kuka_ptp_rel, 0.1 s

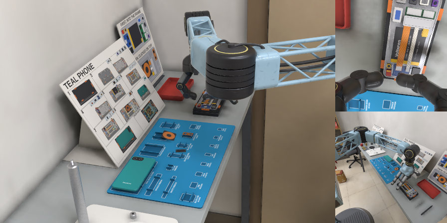R joints -41 87 -89 115 87 87 105, 637 -139 50, 0 -2 -100, -100 -3 0, 19, tips 0 -25 158, 30 122 160, 0 18 160, -30 124 157. Torso joints 540. Camera 318 1273 759, 27 -85 -46, -96 -27 -7

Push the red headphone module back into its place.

PTP_REL {A1 -0.14, A2 0.09, A3 0.37, A4 0.03, A5 0.22, A6 -0.30, A7 0.12}
GRIP(15.1)
SET_thumb({thumb_x 0.0, thumb_y -3.3, thumb_z 0.6})
SET_index({index_x 0.0, index_y -0.3, index_z 1.1})
SET_ring({ring_x 0.0, ring_y -2.3, ring_z 0.5})
